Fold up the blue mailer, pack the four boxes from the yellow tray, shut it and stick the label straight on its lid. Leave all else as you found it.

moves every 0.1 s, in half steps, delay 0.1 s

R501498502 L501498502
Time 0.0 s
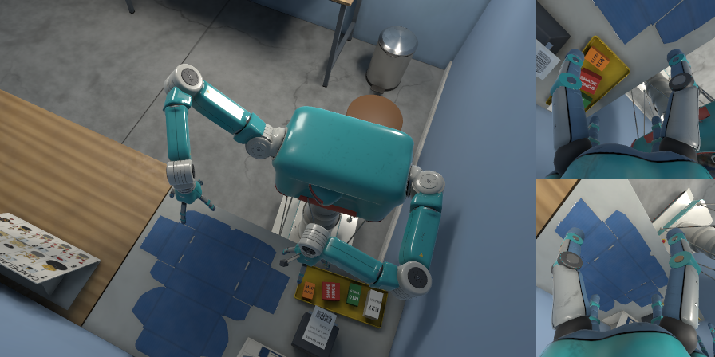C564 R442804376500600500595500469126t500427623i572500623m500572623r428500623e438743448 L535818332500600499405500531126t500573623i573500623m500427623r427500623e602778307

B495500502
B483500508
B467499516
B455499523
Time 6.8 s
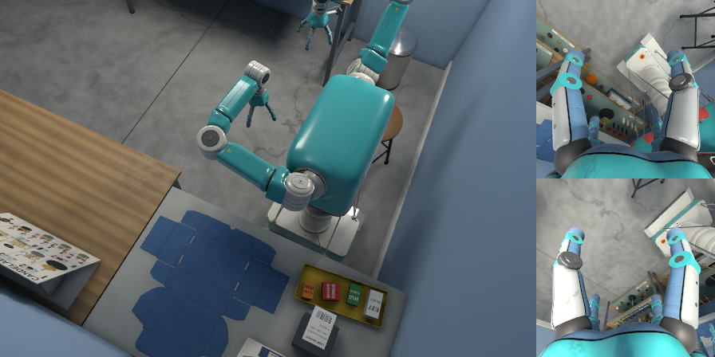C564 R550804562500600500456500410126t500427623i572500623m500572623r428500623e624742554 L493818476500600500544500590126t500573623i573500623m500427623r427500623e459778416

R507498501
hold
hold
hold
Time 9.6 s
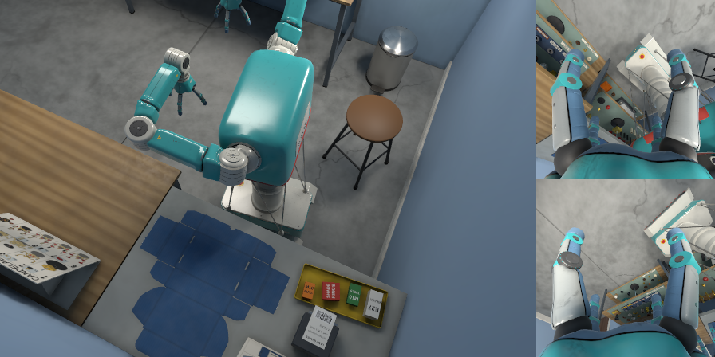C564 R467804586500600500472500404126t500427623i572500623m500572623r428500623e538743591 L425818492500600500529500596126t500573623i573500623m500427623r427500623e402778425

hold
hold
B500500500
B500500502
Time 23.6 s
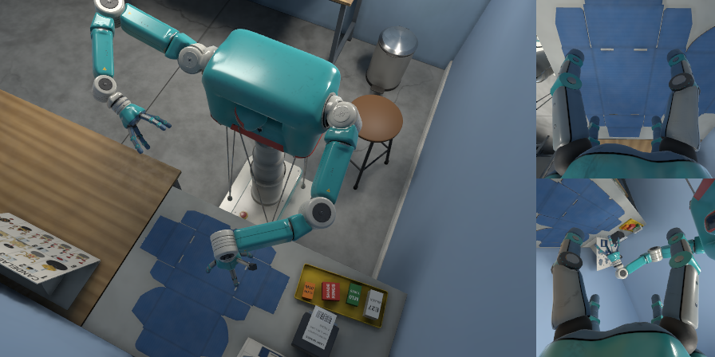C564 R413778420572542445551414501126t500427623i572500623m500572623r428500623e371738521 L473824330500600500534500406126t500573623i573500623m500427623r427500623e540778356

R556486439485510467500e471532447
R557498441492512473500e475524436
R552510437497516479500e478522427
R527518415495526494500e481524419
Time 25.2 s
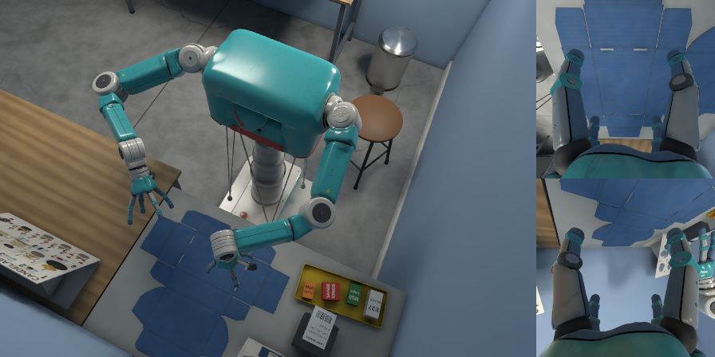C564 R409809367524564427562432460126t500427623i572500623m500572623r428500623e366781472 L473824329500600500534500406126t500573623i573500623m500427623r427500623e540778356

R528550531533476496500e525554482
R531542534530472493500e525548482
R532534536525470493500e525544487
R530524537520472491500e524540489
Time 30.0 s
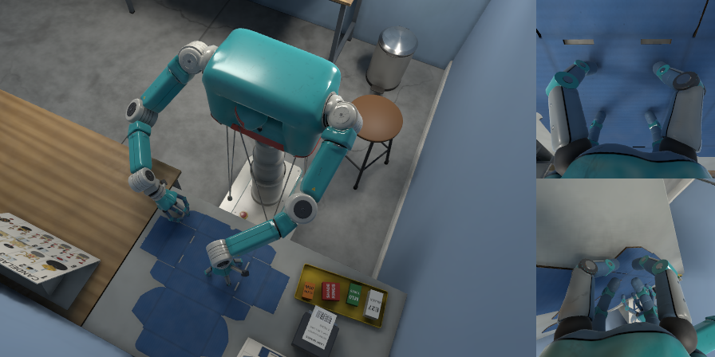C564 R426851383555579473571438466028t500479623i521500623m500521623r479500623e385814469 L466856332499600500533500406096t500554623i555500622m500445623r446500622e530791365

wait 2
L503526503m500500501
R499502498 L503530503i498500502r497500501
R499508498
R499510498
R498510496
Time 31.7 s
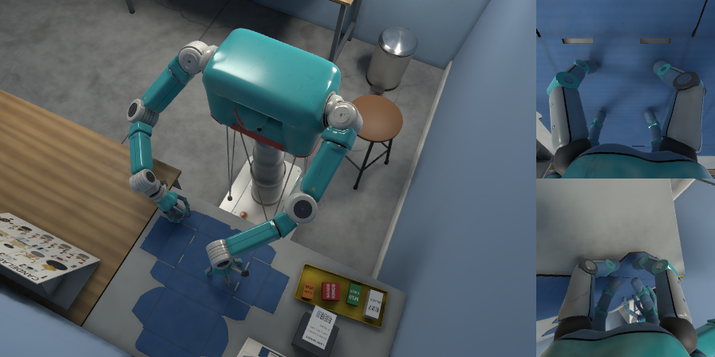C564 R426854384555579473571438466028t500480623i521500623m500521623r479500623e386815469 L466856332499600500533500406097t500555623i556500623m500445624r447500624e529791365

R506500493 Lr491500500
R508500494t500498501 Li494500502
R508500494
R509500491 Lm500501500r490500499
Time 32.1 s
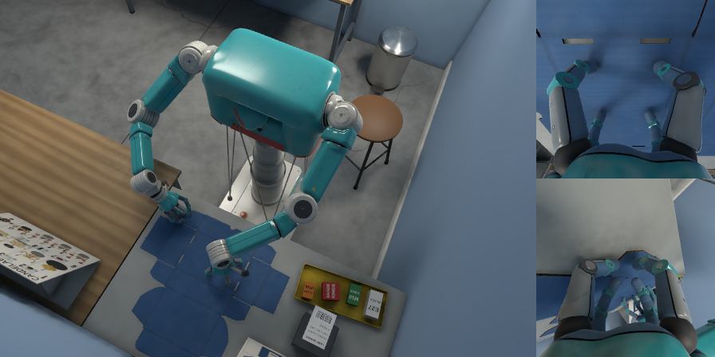C564 R427853383555579473571438466028t500479623i521500623m500521623r479500623e386815468 L466856332499600500533500406097t500555623i556500623m500445623r447500623e530791365

R498500496
R497502499 Li494500501r490500499
hold
Li494500501
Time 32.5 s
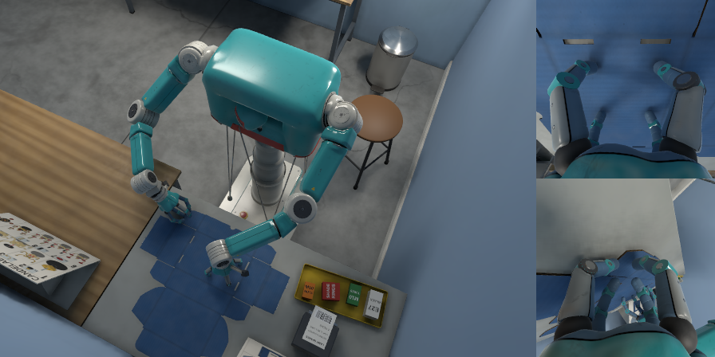C564 R427853383555579473571439466029t500479623i521500623m500521623r479500623e386815468 L466856332499600500533500406097t500555623i555500623m500445623r447500623e529791365

Lr490500499
Lr489500500
Li493500502
R502502495
R504504489
R504498489500500496500
R504488489499500492500
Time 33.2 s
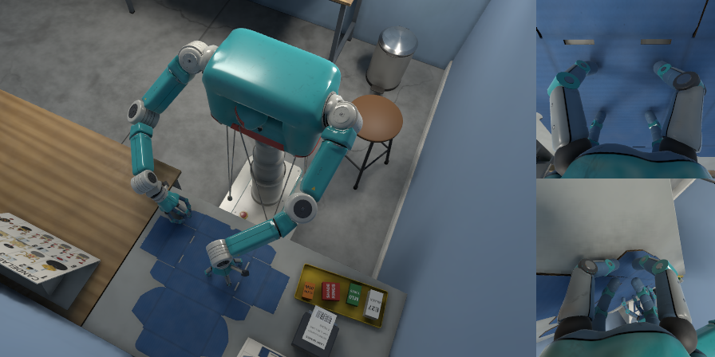C564 R427853383555579473571439466029t500479623i521500623m500521623r479500623e386815468 L467856332499600499533500406096t500555623i555500623m500445623r446500623e529791365

R505476491494500487500 Lr489500500
R507462492492500482500t500502499 Lr489500499
R513454490490500478500t500505498
R522452486487500477500i501500500m500501500r499500500 Lr488500499
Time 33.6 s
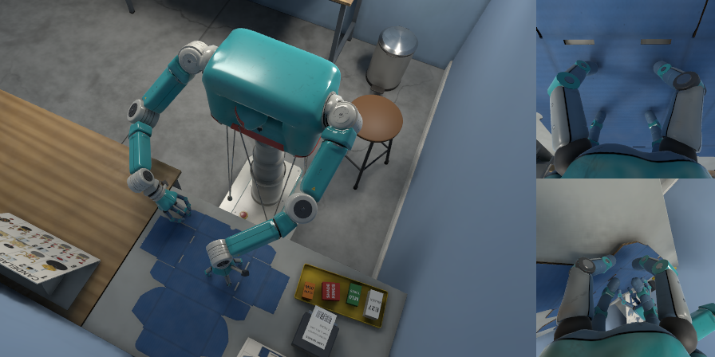C564 R428847382563572471565431468035t500473625i521500623m500521623r479500623e386815469 L467856332499600499533500406096t500555623i555500623m500445623r446500623e530791365

R515464489t500502498i507500500m500507500r493500500
R495486498499498498500t500501498
R478526505i505500500m500505500r495500500
R476566509498500495500t500498500
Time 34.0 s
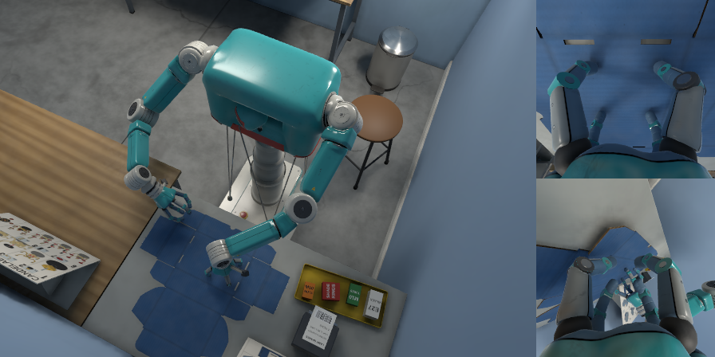C564 R428842382567568469561426471038t500474623i526500623m500526623r474500623e386815469 L467856332500600500533500406096t500555623i555500623m500445623r444500623e529791365

R496564500496500491500m500501500
R518526487
R526492484499500498500 Lm500501501r490500500
R519474489
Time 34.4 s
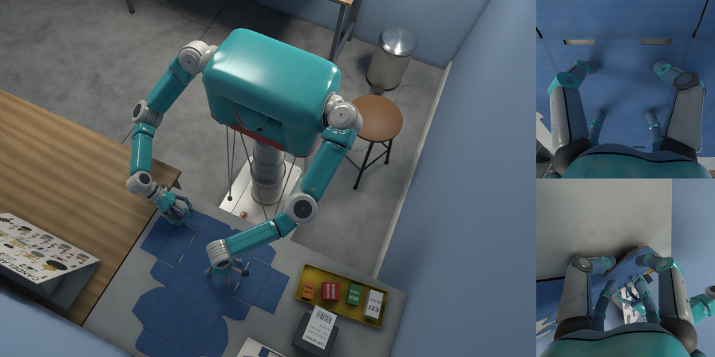C564 R429851381569564468558423473041t500473623i527500623m500527623r473500623e389819471 L467856332500600500533500406096t500555623i555500623m500445623r444500623e529791365

R520458486
R531446481 Li493500501r491500499
R546448475
R556458468
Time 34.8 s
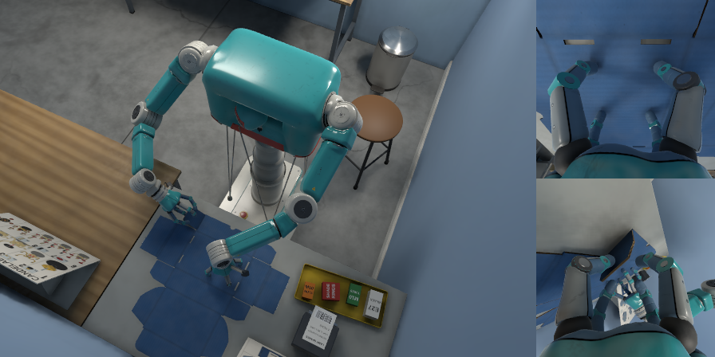C564 R435842379569564467558423473042t500472623i527500623m500527623r473500623e389817468 L467856332499600500533500406096t500555623i555500623m500445623r444500623e530791365

R563478465 Lm500501500
R569496464
R564520466t500502500 Lr492500499
R553538471 Lt500499500
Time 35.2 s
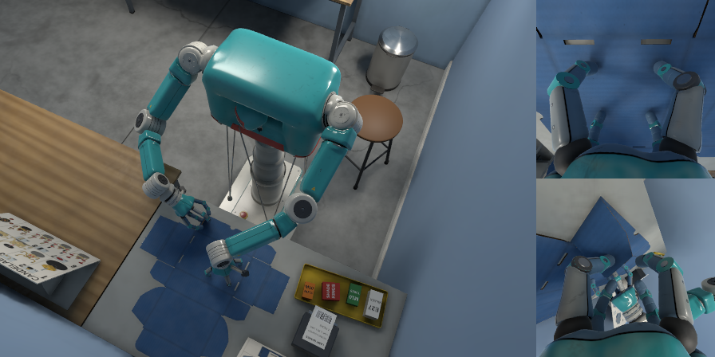C564 R449839372570564467558423473042t500472623i527500623m500528623r473500623e393817459 L467856332499600500533500406096t500555623i555500623m500445623r444500623e529791365

R540550477 Lr493500500
R526554484
R514544492 Li493500502
Lr494500500
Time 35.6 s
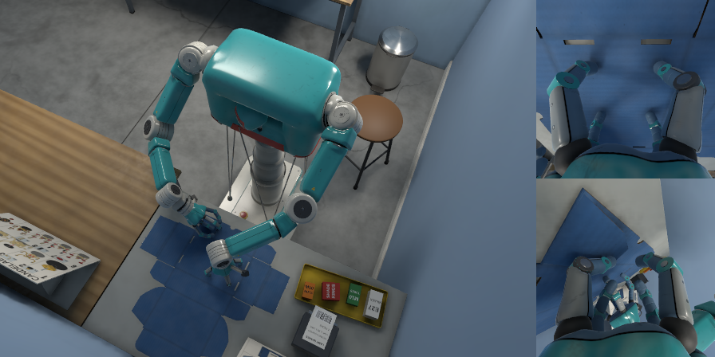C564 R457849368570564467558423472040t500474623i527500623m500528623r473500623e401820455 L467856332499600500533500406096t500555623i555500623m500445623r444500623e529791365

hold
Rt500495501
Rt500497502i499500500m500499500r501500500
R496474500t500502502i495500500m500495500r505500500 Lr495500501
R490426502t500499502i497500500m500497500r503500500
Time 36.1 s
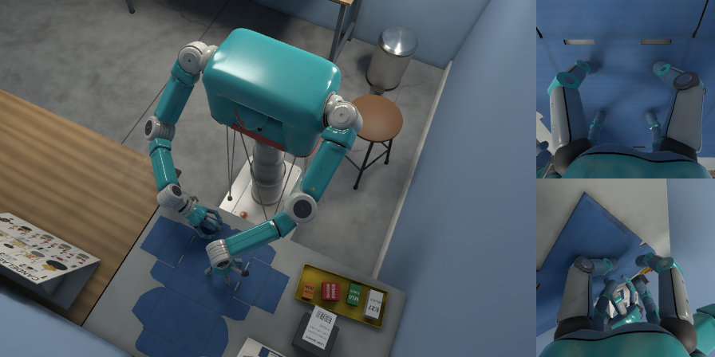C564 R457850368569564467558423473037t500477622i527500623m500527623r473500623e402821455 L467856332500600500533500406096t500554623i555500623m500445623r444500623e529791366

R482404504499498507500t500492500i504500500m500503500r496500500
R477418508499492516500t500492500m500505500 Lm500501501
R477448508497484528500
R481476506494478540500t500499500 Lr496500500
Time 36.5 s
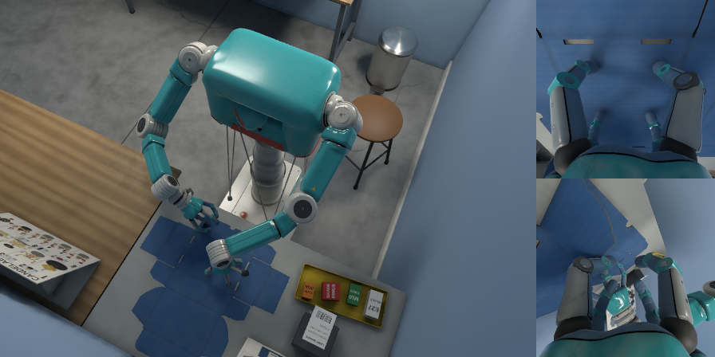C564 R454834370566568468563427475043t500471623i527500623m500527623r473500623e396814453 L466856332499600500533500406096t500554623i555500623m500445623r444500623e529791365

R485494505492474550500
R485500507493472552500
R484502507494472553500
R482504508493474552500
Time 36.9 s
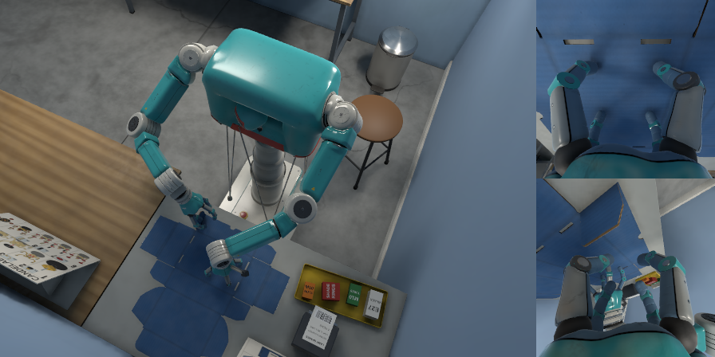C564 R450831372545585474587451492046t500470623i530500623m500530623r470500623e392804446 L466856332499600500533500406096t500554623i555500623m500446623r444500623e529791365

R482504508493474552500 Li492500501m500501500
R482506508493474552500
R484508507493474552500 L503524503r497500500
R486510508493472552500 L506510504r497500501
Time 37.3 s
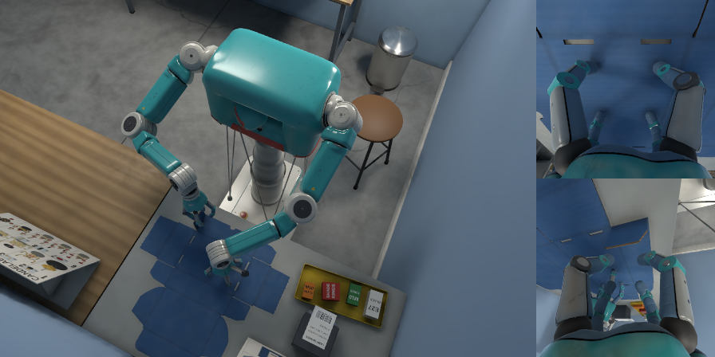C564 R446833374515596474599488512046t500470623i530500623m500530623r470500623e391796441 L466856332499600500533500406096t500554623i555500623m500445623r444500623e529791366

R488518508494476545500 L506496504499498498500
R489528509495484533500 L506484504r499500501
R491542509498490519500 L503480503i498500500m500499500r501500500
R496554506499496507500t500502500i499500500m500499500r501500500 L503484501500500500500i504500500r503500500
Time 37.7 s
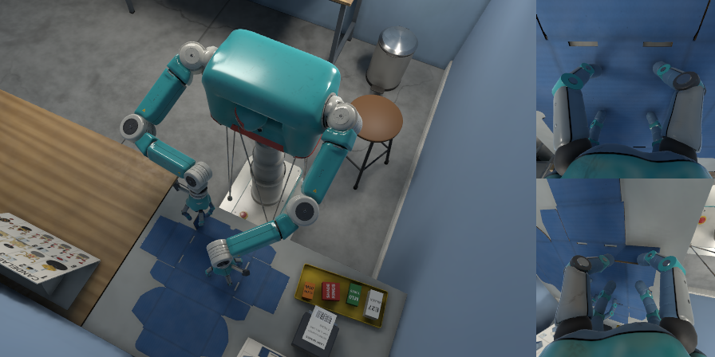C564 R442837376488595470594521528046t500470623i530500623m500530623r470500623e392792437 L467855332500600500534500406095t500554623i549500624m500446623r441500624e531791364

R502544504t500506500i495500500m500494500r505500500 Li506500499r504500500
R501520502 Li506500499
Rt500506500i495500500m500494500r505500500
Rt500506500i494500500m500494500r506500500
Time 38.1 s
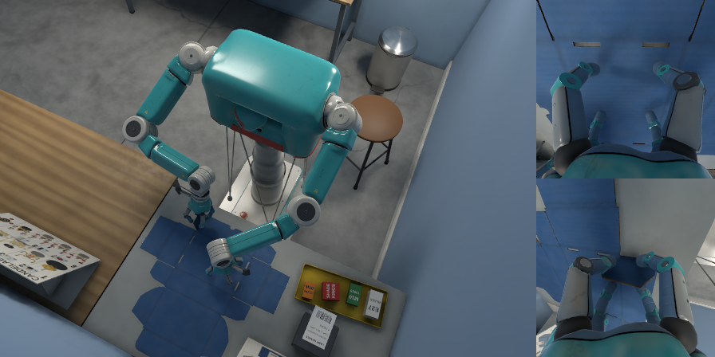C564 R442846376486594469593524529038t500474623i527500623m500526623r473500623e393795438 L468853332500600500534500406096t500554623i553500624m500446623r445500624e532791364

Rt500506500i494500500m500494500r506500500
Rt500506500i494500500m500494500r506500500
Rt500506500i494500500m500494500r506500500
Rt500506500i494500500m500494500r506500500
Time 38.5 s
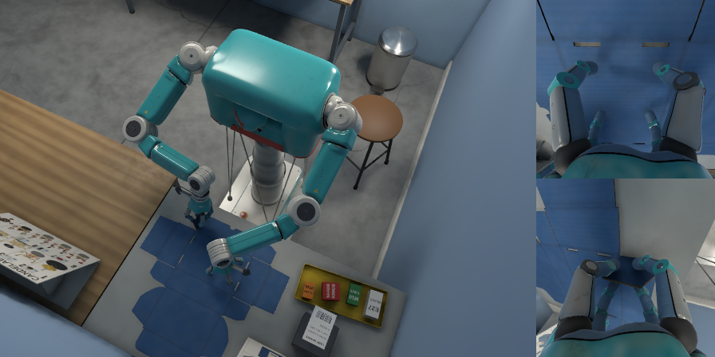C564 R442846376486594469593524529025t500481623i521500623m500520624r479500623e393795438 L468853332500600500534500406096t500554623i555500623m500445623r445500624e532790364

Rt500506500i494500500m500494500r506500500
Rt500506500i494500500m500494500r506500500
Rt500506499i494500499m500494499r506500499
Rt500506499i494500499m500494499r506500499
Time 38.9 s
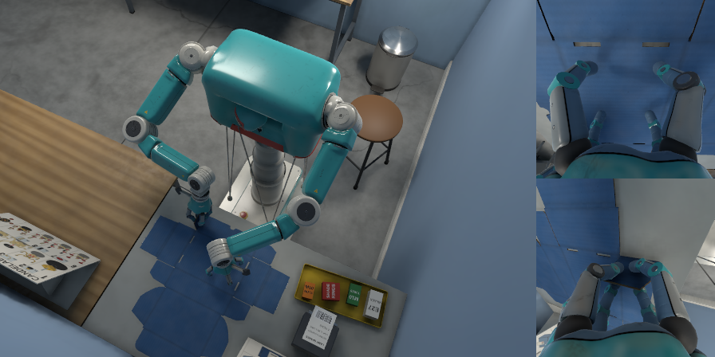C564 R441846376486594469593524529012t500488624i515500624m500514624r485500624e393795438 L468853332500600500534500406096t500554623i555500623m500445623r445500624e532790364

Rt500506500i494500500m500494500r506500500
Rt500500499i495500500m500499500r503500500
Rt500500499i495500500r500500499
Rt500506497i495500497m500492496r507500496 L501498502
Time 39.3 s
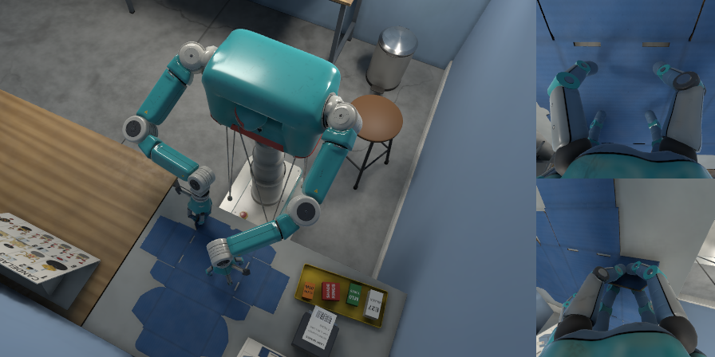C564 R442845376486594469593524529006t500492624i510500624m500510625r489500624e393795438 L468853332500600500534500406096t500554623i555500623m500445623r445500624e532790364

Rt500512494i488500492m500485491r514500492
Rt500516492i482500488m500478487r521500488
Rt500515491i481500487m500478486r520500487
Rm500479487r519500488
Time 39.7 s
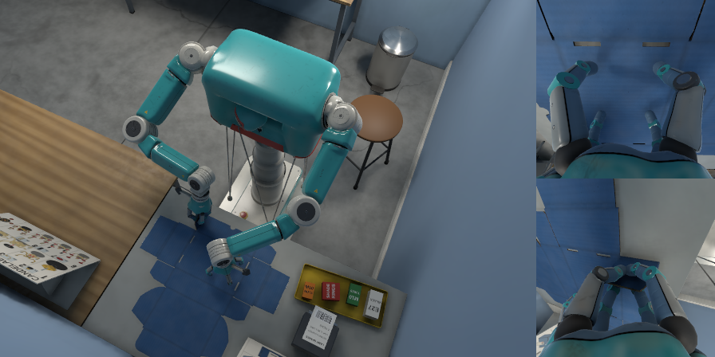C564 R441846376486594469593524529002t500493623i508500623m500509623r491500623e393795438 L468853332500600500534500406096t500554623i555500623m500445623r445500624e532791364

hold
hold
R493496523500498500500 L494498525
R484496547 L484498547500498500500
R480498557500498500500 L481498559
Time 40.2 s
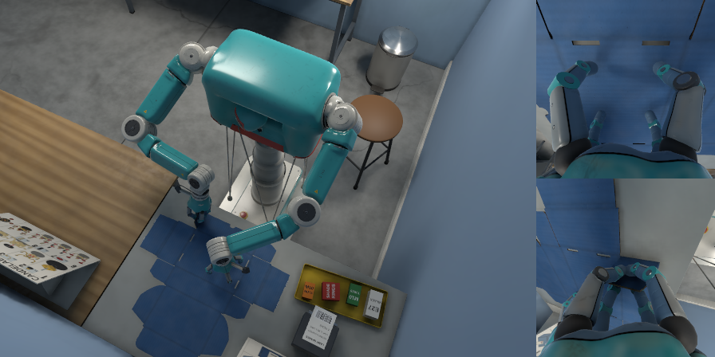C564 R440846379486594469592524530002t500493623i507500623m500508623r492500623e392796439 L467853335500600500534500406096t500554623i555500623m500445623r445500624e532791364

R479498556500498500500 L481498559500498500500
R480498553500496500500 L484498556500496500500
R480496553 L483498554
R481496555500498500500 L482498557
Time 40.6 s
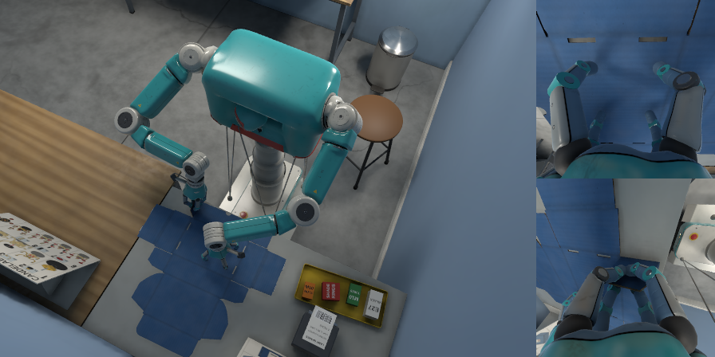C564 R436846391487594469592524532002t500493623i507500623m500508623r492500623e385796448 L462853347500600500536500407096t500554623i555500623m500445623r445500624e532794365

R481498550t500511494i486500491m500485491r514500492 L483498554500498500500
R488498532501498502500t500504498i495500497m500495497r505500497 L489502534
Rt500499500i501500500m500501500r499500500 L497506512
Rt500498500i502500500m500502500r498500500 L501508502
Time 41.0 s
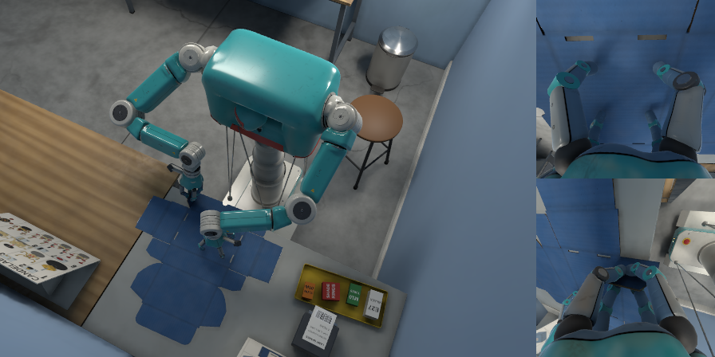C564 R433846399486594468591524533003t500492624i508500623m500509623r491500623e379796455 L459854356501600500537500407096t500554623i555500623m500445623r445500624e530796367

Rt500497500i503500500m500503500r497500500 L502506499
Rt500496500i504500500m500504500r496500500
Rt500486499i513500499m500512499r487500499
Rt500483499i517500500m500516499r483500500 Lr500500499
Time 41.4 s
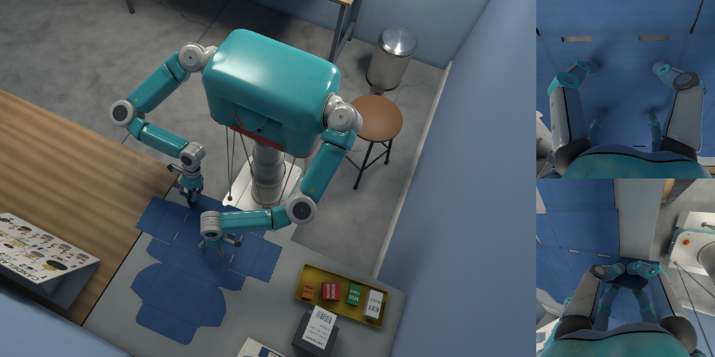C564 R433846399486594469591524533011t500489624i512500623m500512623r487500623e379796455 L459855356500600500537500407096t500554623i555500623m500445623r445500624e530797368

R501498502t500487499i513500500m500513499r488500500
Rt500494500m500508501 L501498502
hold
L501498502
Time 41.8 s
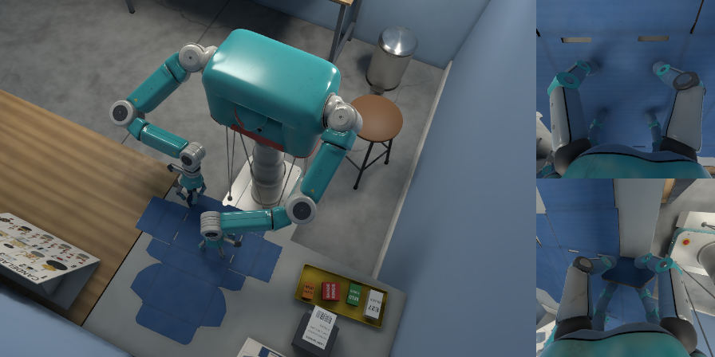C564 R433846399486594469591524533039t500474623i526500623m500527623r474500623e379796455 L459856356501600500537500407095t500554623i555500623m500445623r446500623e530797368

L501502502
L501508502
L501514502r500500501
L501520502500500500500
L501524502
